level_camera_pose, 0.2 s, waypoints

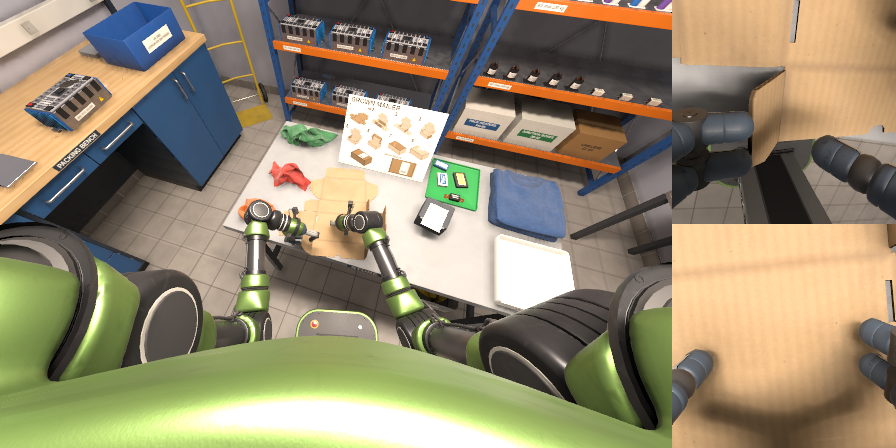R 52 851 425, 8 92 38, 99 -4 -11, 89, tips 0 -53 145, 12 53 146, -12 54 146. L -115 815 338, 30 96 -2, 95 -30 -8, 31, tips 0 24 129, 12 -24 129, -12 -25 129. Base. Camera 872, 0 89 45, 100 0 0
R513713356508592538599496489089t500500500i500500500m500500500 L471704335530596498595470492031t500500500i500500500m500500500 B500500500

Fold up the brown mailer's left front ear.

R513716356508593537599496489092t500495499m500494501 L481704335532595497594467492027i500505500m500506500
